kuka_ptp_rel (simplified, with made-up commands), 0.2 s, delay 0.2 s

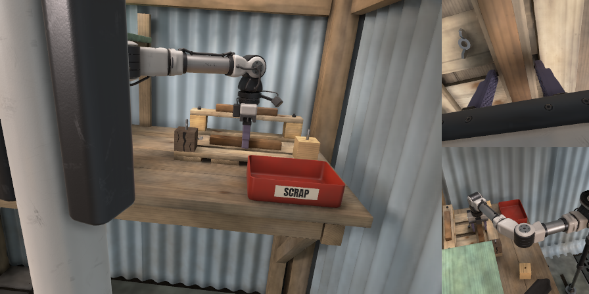R joints -31 91 90 80 -92 -90 25, 826 -102 845, 0 -1 -100, -97 -26 1, 60. Torso joints 578. Base. Camera -11 -298 1091, 91 30 -30, 33 -94 7

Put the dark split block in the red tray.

PTP_REL {A1 0.00, A2 1.57, A3 -1.95, A4 -0.31, A5 -1.24, A6 -2.24, A7 0.67}
